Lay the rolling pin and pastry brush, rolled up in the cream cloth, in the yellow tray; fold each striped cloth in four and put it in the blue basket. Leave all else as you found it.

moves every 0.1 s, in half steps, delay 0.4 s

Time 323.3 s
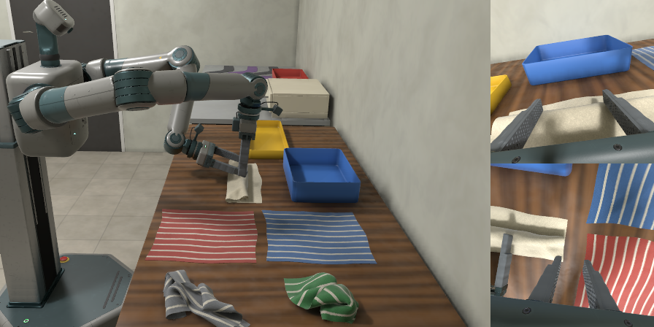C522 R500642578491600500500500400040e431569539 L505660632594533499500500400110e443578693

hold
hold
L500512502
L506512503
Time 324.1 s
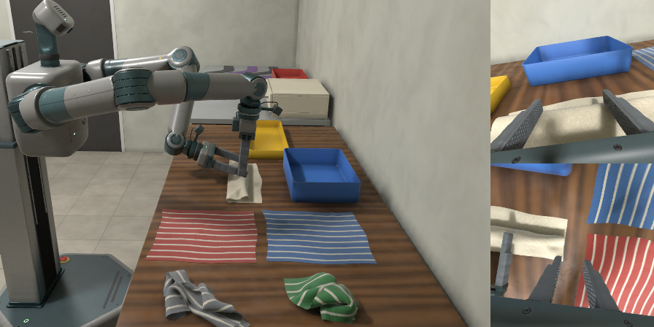C522 R500642578491600500500500400040e431569539 L506660632595532500500500400110e443579693

L512510502
L512510502
L512510502
L512510502
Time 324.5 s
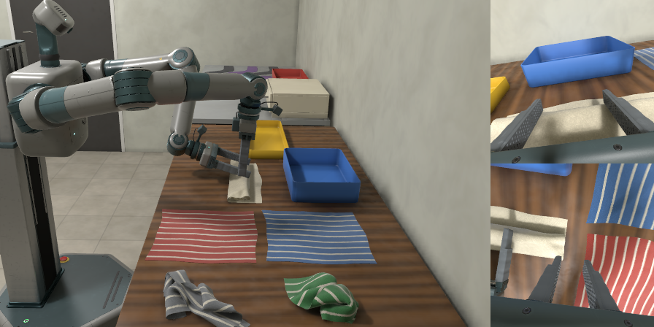C522 R500642578491600500500500400040e431569539 L508661632595532500500500400110e443579693

L512510502
L514510502
L514510502500500502500
L514510502
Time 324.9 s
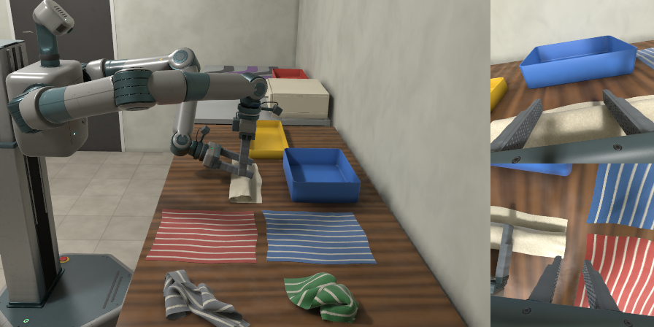C522 R500642578491600500500500400040e431569539 L511661632595532500500500400110e443580694

L512510502
L512510502
L512510502
L514510502
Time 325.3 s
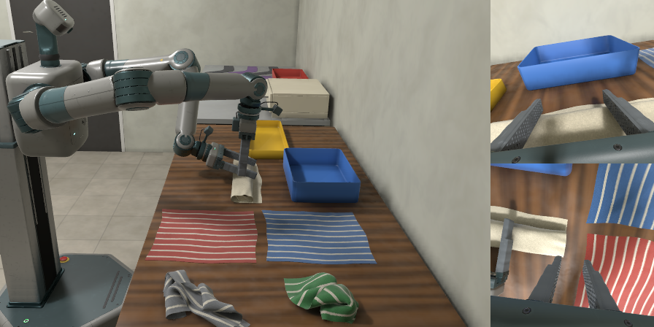C522 R500642578491600500500500400040e431569539 L514661632595533500500500400110e443581694

L514510502
L514510502
L512510502
L512510502
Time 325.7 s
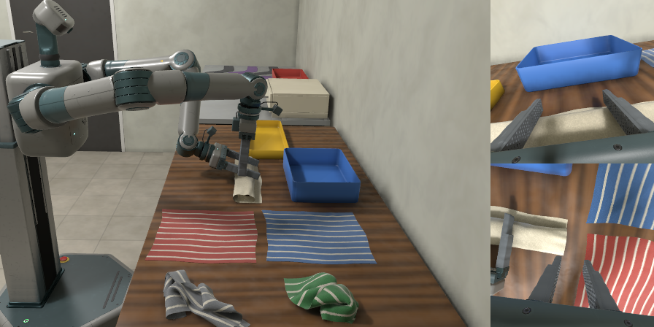C522 R500642578491600500500500400040e431569539 L516662632594533500500500400110e444582694

L512510502
L514510502
L514510502
L514510502
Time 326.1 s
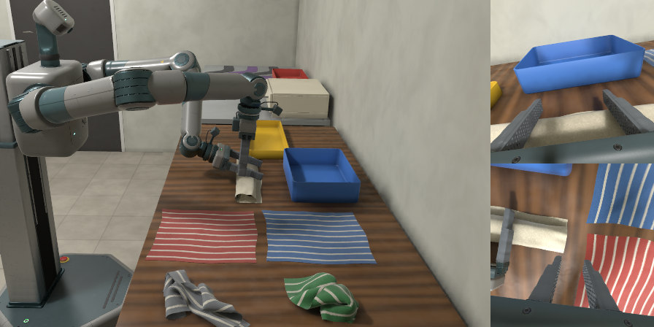C522 R500642578491600500500500400040e431569539 L519662632594533500500500400110e444583694

L512510502
L512510502
L512510502
L512510502
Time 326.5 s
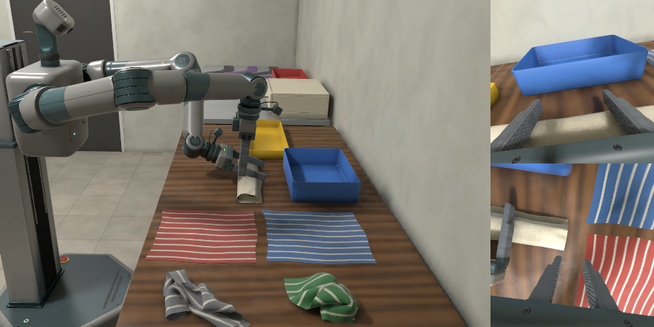C522 R500642578491600500500500400040e431569539 L522663632594533500500500400110e444584694

L514510502
L514510502
L514510502
L512510502
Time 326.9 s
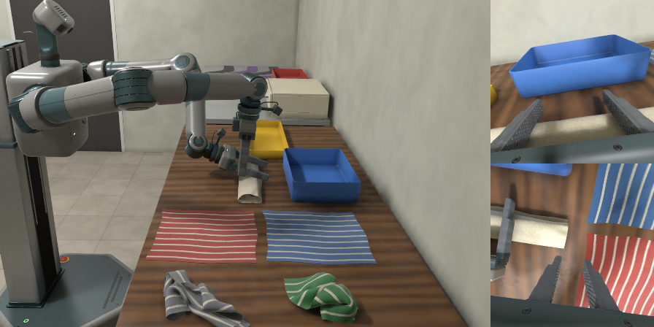C522 R500642578491600500500500400040e431569539 L525663632594533500500500400110e444585695

L512510502
L512510502
L514510502
L514510502
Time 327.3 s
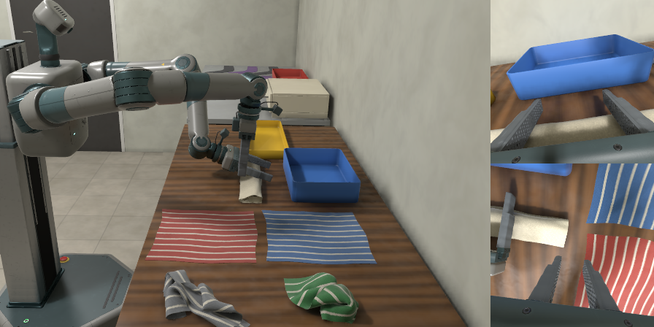C522 R500642578491600500500500400040e431569539 L527664632594533500500500400110e444586695

hold
hold
hold
hold
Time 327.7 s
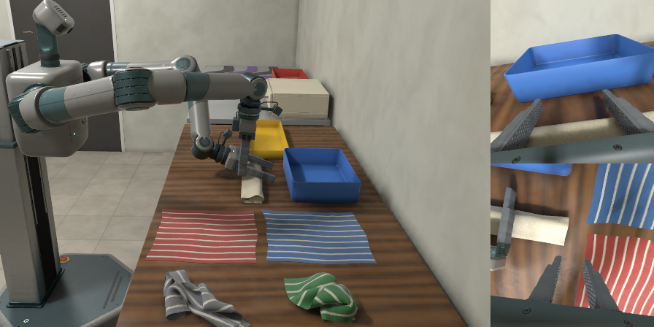C522 R500642578491600500500500400040e431569539 L530664632594534500500500400110e444587694

L498508502
L498498502500500500500
L496494501
L492488501
L482480501500498498500
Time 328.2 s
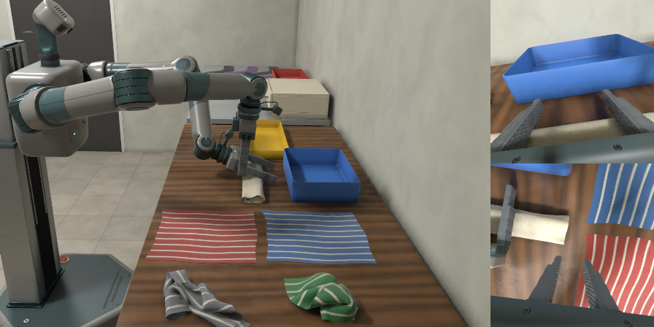C522 R500642578491600500500500400040e431569539 L531664632594534500500500400110e444588694

L463470502
L447466501e495468503
L439468502e495468503
L445480501e496476501
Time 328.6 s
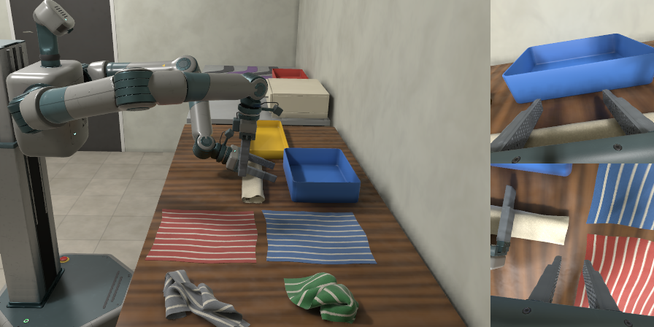C522 R501642578491600500500500400040e431569539 L530663632594534500500500400110e444586695

L455496501
L471506501
hold
hold
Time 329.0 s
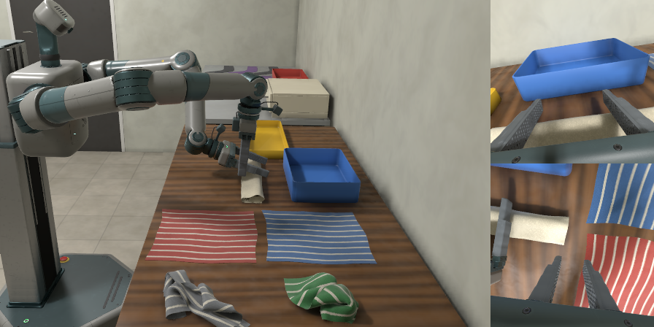C522 R500642578491600500500500400040e431569539 L521659632594534500500500400110e444581696

hold
hold
L498502502
L498504502
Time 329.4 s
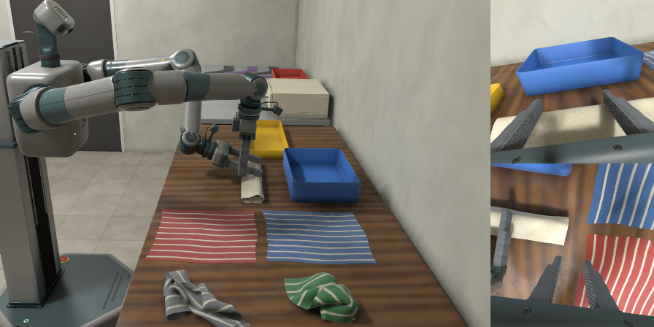C522 R500642578491600500500500400040e431569539 L518660632594534501501500400110e444581695

L498508502
hold
L498508502
L497510504500500502500
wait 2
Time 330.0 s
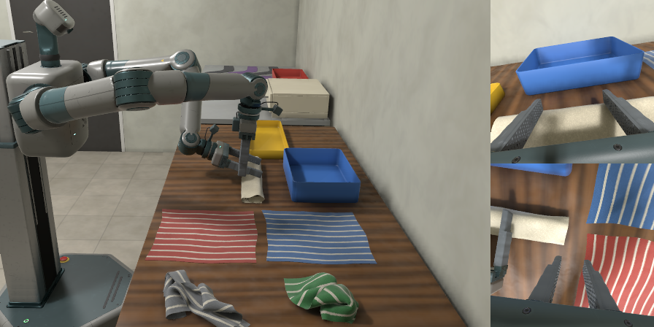C522 R500642578491600500500500400040e431569539 L518660632594533501501500400110e444582695

L500512502
L504512503
L508512503
L510512502
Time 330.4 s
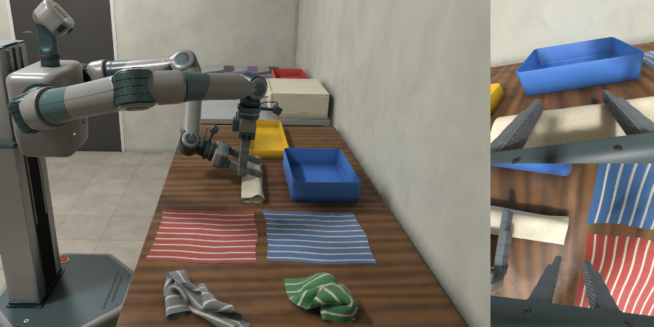C522 R500642578491600500500500400040e431569539 L518660632595533501501500400110e444582695

L512512502
L512512502
L512512502
L512512502
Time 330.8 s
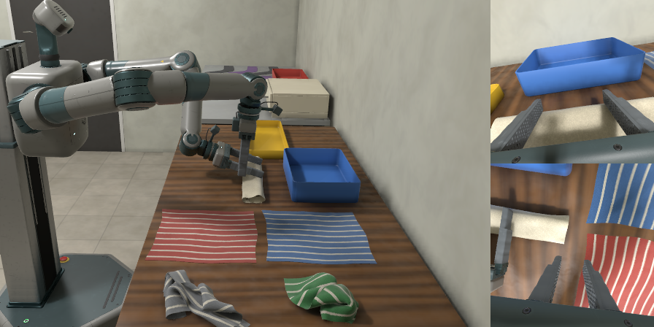C522 R500642578491600500500500400040e431569539 L519660632595532501501500400110e444583695

L512512502
L511512504
L511512504
L511512504
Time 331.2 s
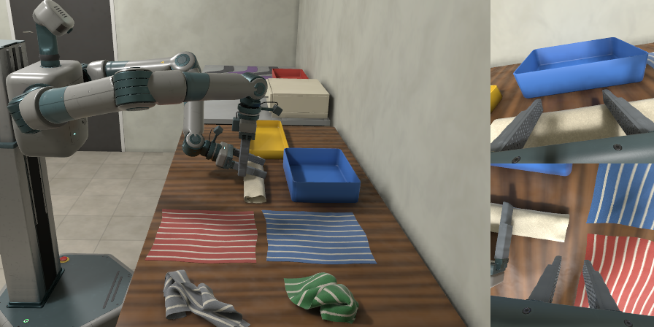C522 R500642578491600500500500400040e431569539 L522661632595533501501500400110e444584695

L512512502
L512512502
L512512502
L512510502
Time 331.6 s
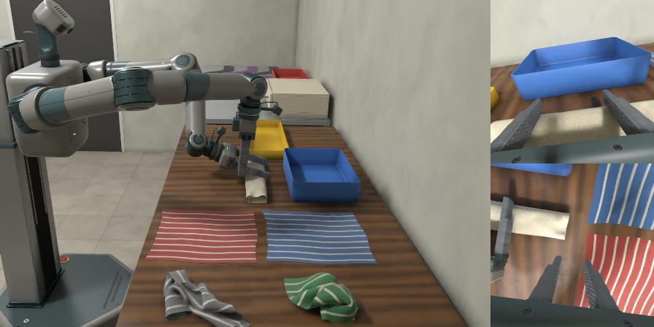C522 R500642578491600500500500400040e431569539 L525661632594533501501500400110e444585695

L512512502
L512512502
L512510502
L510510502
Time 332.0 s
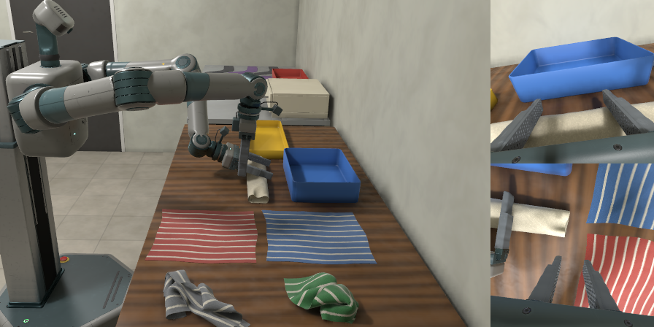C522 R500642578491600500500500400040e431569539 L527662632594533501501500400110e444586695

L512510502
L512510502
L512512502
L512512502
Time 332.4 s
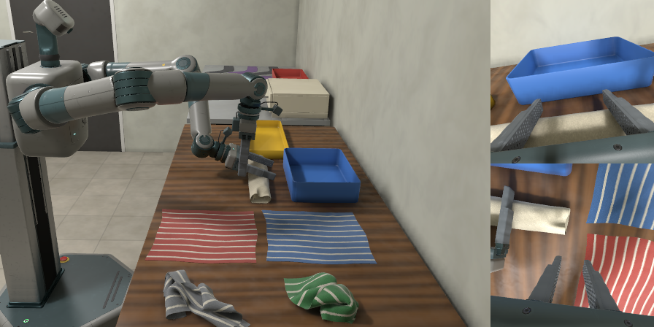C522 R500642578491600500500500400040e431569539 L530662632594533501501500400110e444587695

L512512502
L512512502
L512512502
L512512502
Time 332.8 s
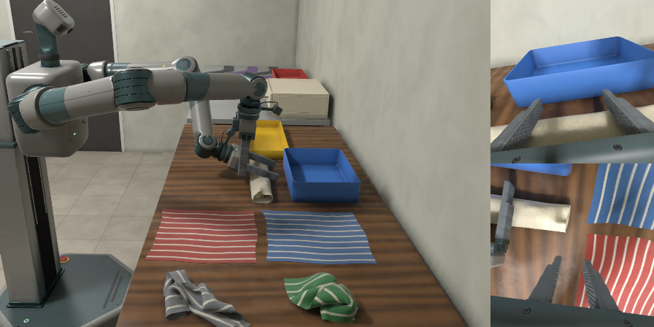C522 R500642578491600500500500400040e431569539 L532662632594533501501500400110e445588695

L508512503
L504510503
hold
hold
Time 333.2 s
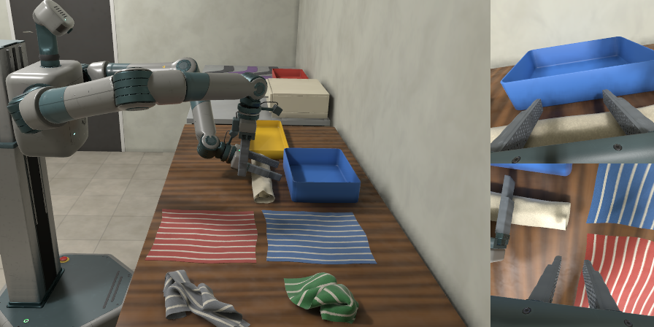C522 R500642578491600500500500400040e431569539 L535663632594534501501500400110e445589695

L498496502500500500492
L492488501503502505500
L486474502507504509492
L476458500511508518500
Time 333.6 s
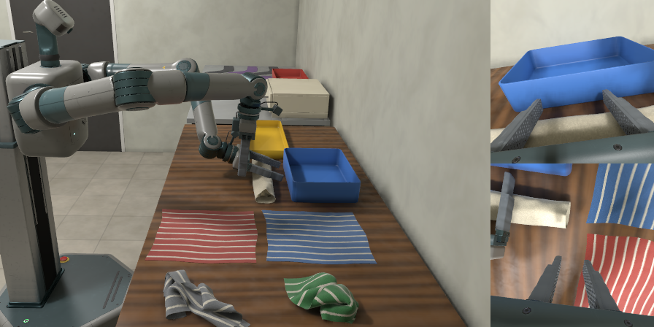C522 R500642578491600500500500400040e431569539 L536663632594534501501500400110e445590695

L465450500518510527500
L460450497523514532500
L460458495525516535500
L462466496525518535500e488446512
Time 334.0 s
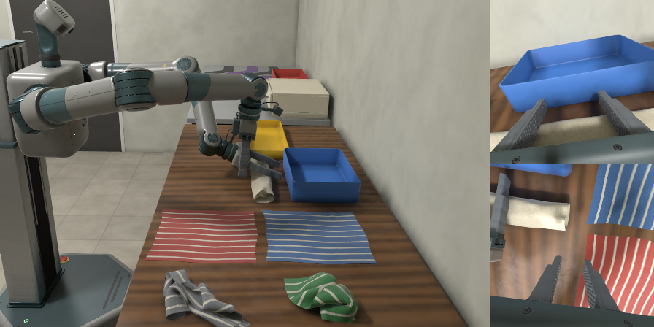C522 R501642578491600500500500400040e431569539 L534661632592538500499503400094e444585696

L462472496525520535500e490458512
L462478496525522533500
L462484496525526531500
L462488496523528530500
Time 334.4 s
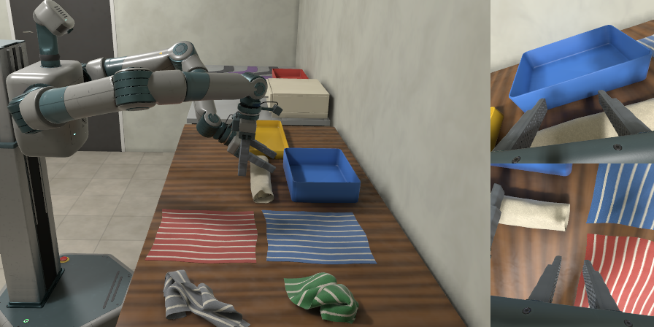C522 R500642578491600500500500400040e431569539 L528653631584554499489516402094e442571698

L464492496524530528500
L466492496522530528500
L466494496522530528500
L466492496522530528500
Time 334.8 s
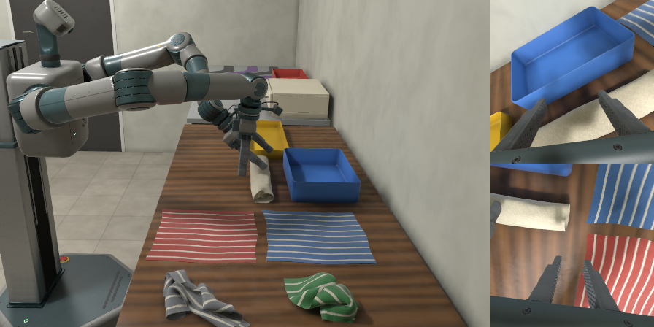C522 R500642578491600500500500400040e431569539 L522651631572569498472526408094e440565700

L464492496522530528500
L466492496522530528500
L464494498522532528500
L464494496522532528500
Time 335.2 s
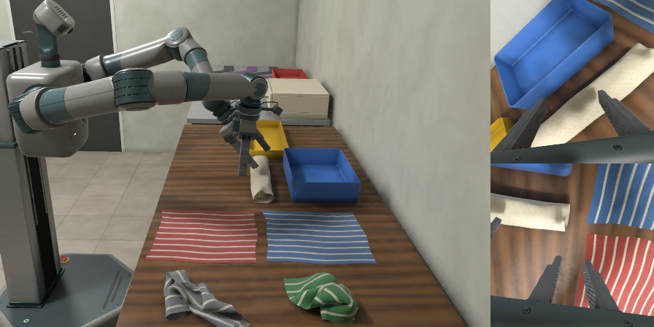C522 R501642578491600500500500400040e431569539 L517650630560580496452532418094e439562701

L464494496520532526500
L466494496518534525500
L466496496516536525500
L468498499512538524500
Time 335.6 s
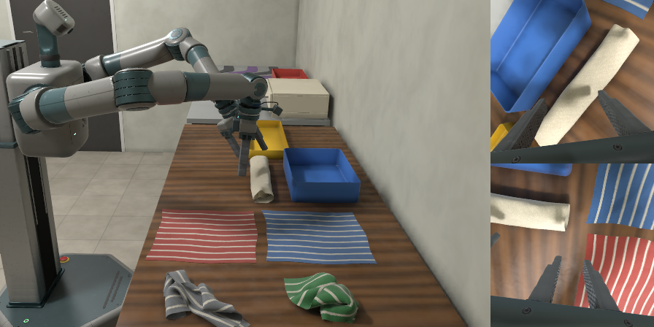C522 R501642578491600500500500400040e431569539 L512649629546589497434532432094e439562701

L468498499510538524500
L468498499508538524500
L468498499506538525500
L468500499506540525500
